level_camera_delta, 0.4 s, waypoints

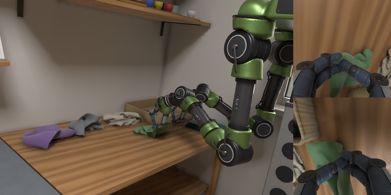R 212 439 1382, -24 95 22, 69 32 -65, 0, tips 0 -1 140, 12 6 144, -12 2 143. L 101 438 1261, -24 95 22, -77 -32 56, 0, tips 0 4 140, 12 -8 144, -12 -6 144. Base. Camera 533, 3 23 97, 99 -13 0

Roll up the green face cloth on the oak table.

R540539464495500494500t500513492i500485493m500488494 L541540464494503495500t500487493i500514494m500512494 B500500500
